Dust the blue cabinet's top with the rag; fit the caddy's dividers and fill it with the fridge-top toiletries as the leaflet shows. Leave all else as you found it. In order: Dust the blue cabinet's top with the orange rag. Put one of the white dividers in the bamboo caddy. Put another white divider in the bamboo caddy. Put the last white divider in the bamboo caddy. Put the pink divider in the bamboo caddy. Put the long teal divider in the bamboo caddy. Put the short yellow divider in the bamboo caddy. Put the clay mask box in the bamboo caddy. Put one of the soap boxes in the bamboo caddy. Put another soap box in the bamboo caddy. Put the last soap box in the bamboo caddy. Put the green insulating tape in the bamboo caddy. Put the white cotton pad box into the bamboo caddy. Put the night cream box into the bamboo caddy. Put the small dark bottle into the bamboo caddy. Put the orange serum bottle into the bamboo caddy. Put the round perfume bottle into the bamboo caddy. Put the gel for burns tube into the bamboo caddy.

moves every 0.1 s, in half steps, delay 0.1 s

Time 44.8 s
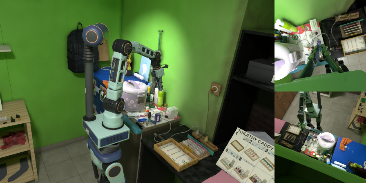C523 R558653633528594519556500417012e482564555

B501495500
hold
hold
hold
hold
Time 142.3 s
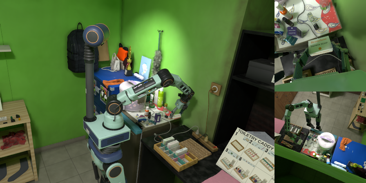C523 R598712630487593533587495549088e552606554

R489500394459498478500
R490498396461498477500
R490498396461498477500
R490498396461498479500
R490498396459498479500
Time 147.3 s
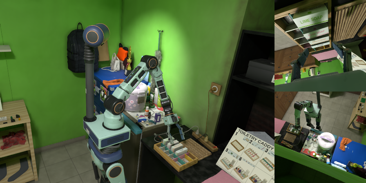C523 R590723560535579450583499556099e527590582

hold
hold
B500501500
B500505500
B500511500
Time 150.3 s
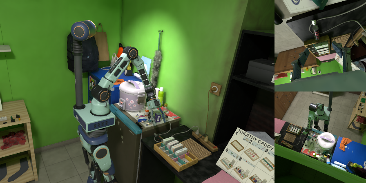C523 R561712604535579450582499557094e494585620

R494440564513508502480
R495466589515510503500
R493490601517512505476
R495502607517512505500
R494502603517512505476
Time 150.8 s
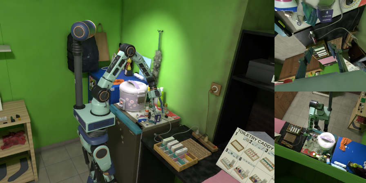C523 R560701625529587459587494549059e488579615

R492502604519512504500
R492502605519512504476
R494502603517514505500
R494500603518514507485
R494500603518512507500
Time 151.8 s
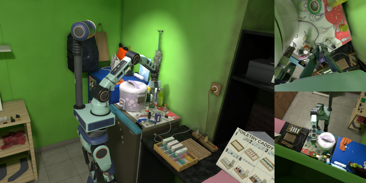C523 R556702683510598484597494523009e498595631

R492500605518514507500
R494502603516514509495
R493518599516512509500
R495536587514512507500
R497560556
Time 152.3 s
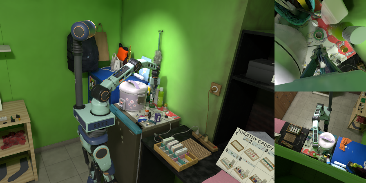C523 R554704710501600497599499510000e503612642

R499576527504502501500
R502566508
R500542502
R500520500
hold
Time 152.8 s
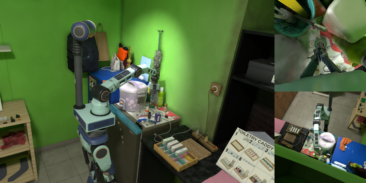C523 R554719716500600500600500508000e505626647

hold
hold
R502516500
R502532500
R502544498
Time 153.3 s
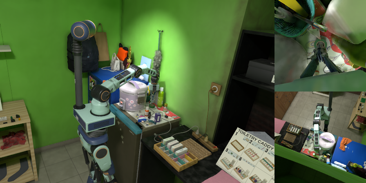C523 R554722716500600500600500508000e505626647

R502544498
R502538500
R500532500502500500513
R500518500
R500506500
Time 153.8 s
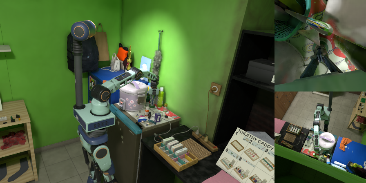C523 R554732716500600500600500508001e506632648

hold
hold
hold
R500486500
R500466498
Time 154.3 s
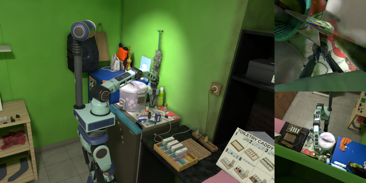C523 R554731716500600500600500508010e506632648

R503432493
R505408485
R507402472
R510408457
R517438431
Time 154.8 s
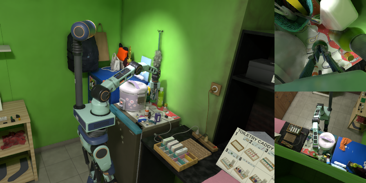C523 R556711711500600501600499508010e505619643

R527468409
R529490399498502502500
R529498397
R528500393
R527500397
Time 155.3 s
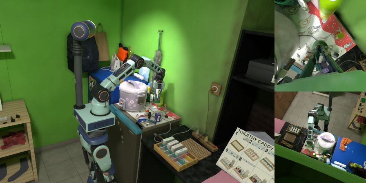C523 R563705686500600501600500507010e506602628

R528500395
R529500397
R529500397
R527500397
R528498395
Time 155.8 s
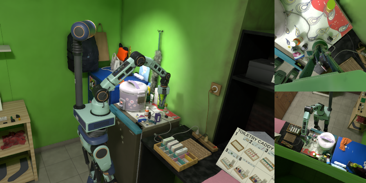C523 R570705657500600501600500507010e508593612

R528500395
R528500395
R527500397
R527500397
R529500397
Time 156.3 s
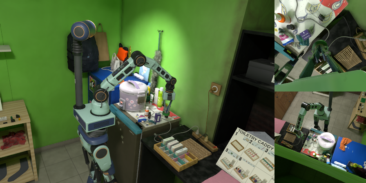C523 R577704628500600501600500507010e509589598

R528500395
R528500395
R528500395
R529500397
R528500395498500500500
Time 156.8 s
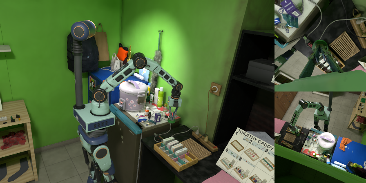C523 R585705600500600501600500507010e511589585

R526500395
R529500397
R529500397
R527500397
R527500397
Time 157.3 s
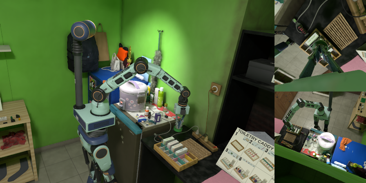C523 R593705571500600500600500507010e514594572

R529500397
R529502397
R529512399
R526526405
R521558429
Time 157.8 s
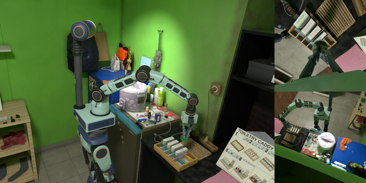C523 R600706543500600500600500507010e518604559

R512586457
R508598478
R505592485
R502570491
R501544496
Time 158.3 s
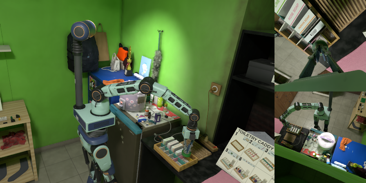C523 R602729533500600500600500507010e525620552

R500520500
hold
R500500500500500500500
hold
hold
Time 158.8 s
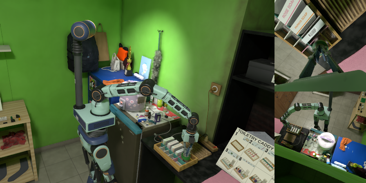C523 R603733533500600500600500507010e526623552

hold
R500506502
R503514504
R503520504502500500500
R502520502
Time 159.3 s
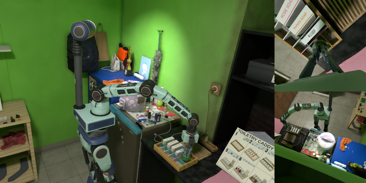C523 R603735533500600500600500507010e527625552

R500516500
R500514502
hold
R500502500
R500498498500500498500
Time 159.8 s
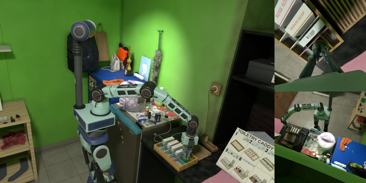C523 R603739533500600501600500507010e527628552

hold
R500500500
hold
hold
hold
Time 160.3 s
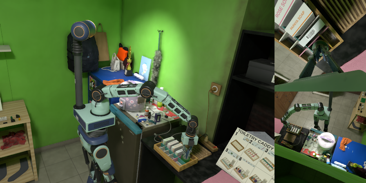C523 R603739533501600501600499507010e527627551

R500500502
hold
hold
hold
R500508500
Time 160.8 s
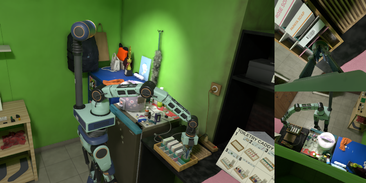C523 R603739534501600501600499507010e527627552

R500516500
R500522500
R500522498
R498518500
R500514500
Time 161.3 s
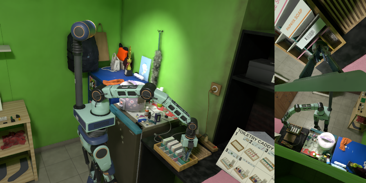C523 R603743533501600501600499507010e528630551

hold
hold
R500502500500500500494
R500502500500500500494
R500502500500500500495
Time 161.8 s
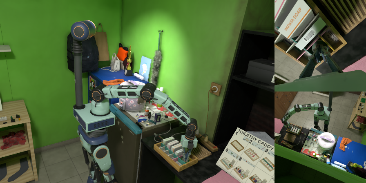C523 R603744534501600501600499507004e528631551

hold
R500500500500500500494
hold
hold
hold
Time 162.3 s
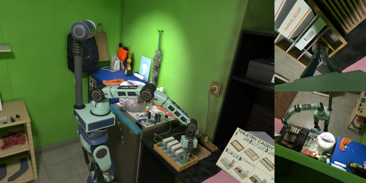C523 R603745534501600501600499507000e528631551

hold
hold
R500484500
R500462500
R500432500
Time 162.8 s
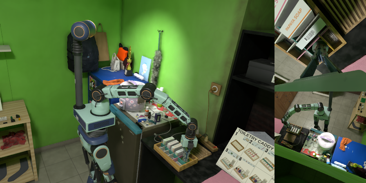C523 R603742534501600501600499507000e528630551

R499410504
R499394506
R497392507
R497394507
R498392509
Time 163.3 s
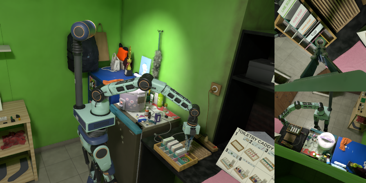C523 R603716535501600501600499507000e523615553

R500392508502498502500
R500394508
R498394513
R495402527500500502510
R491428557505496503508
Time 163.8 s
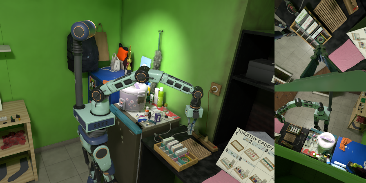C523 R602687538501600502600499508000e517604556

R484462587507492505510
R481488602509490504500
R481496610509490502508
R481500610509490502500
R482500607509490502505
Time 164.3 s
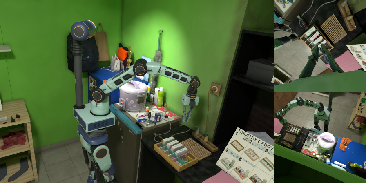C523 R598679563499600508599500516014e513595564

R482500605511490504500
R480500608511490502504
R480500606509490502500
R480500608511490502505
R482500607511492502500
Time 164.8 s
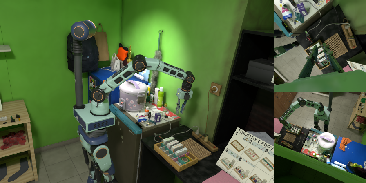C523 R593679593495599516597500525024e511590572

R482500605509492502505
R480500608510490500500
R480500608510490500503
R482500605510490500500
R483500609511490502500
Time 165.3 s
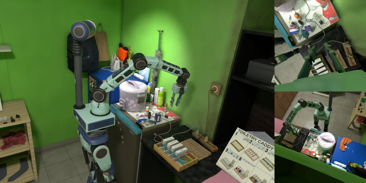C523 R588679622493597524594499534035e511589580

R480500608511492502500
R482500605510492500503
R481500610510490498500
R481500612510490500500
R482500607510492500500
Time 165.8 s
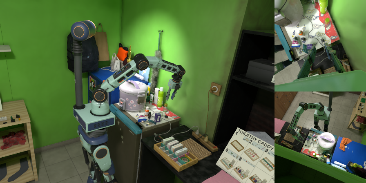C523 R583679652490594532591496542038e513592590

R480500608510492500503
R480500608510492498500
R480500608512490498500
R482498607512490498500
R481498610512492500503
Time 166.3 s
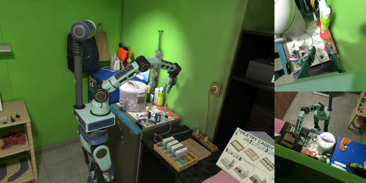C523 R578679681487591539587492549041e517599602

R481500612510492498500
R482500607510492498500
R482500607512492498500
R482502605512492498500
R482510597510494498500
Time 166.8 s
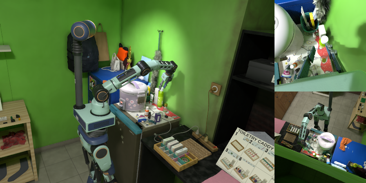C523 R573678711484587546582486555044e519611618

R482520585508496498500
R488528555506498499500
R494528530
R498518513
hold
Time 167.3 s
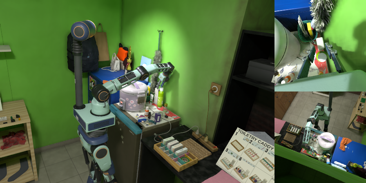C523 R570684727483585549581483557044e518625632

hold
hold
hold
R496512509500504500500
R493522516500506500500
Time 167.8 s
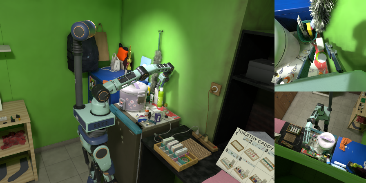C523 R570685728484585550581483556044e518625632

R492530522500506500500
R492532522500506500500
R494530520
R495524515500500498497
R496512511
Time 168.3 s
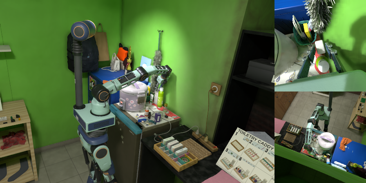C523 R568693733486585550583483552043e517627634

R498502509
hold
R500500502
hold
R500500500500500500489
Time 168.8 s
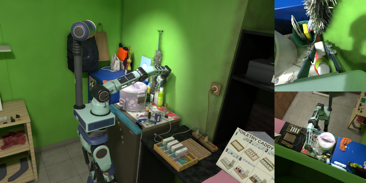C523 R567694734486585550583483553041e517629636

hold
hold
hold
hold
R500500500500500500493
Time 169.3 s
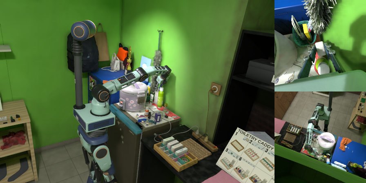C523 R567694734486585550583483553035e517629636

R500500500500500500504
hold
hold
hold
hold
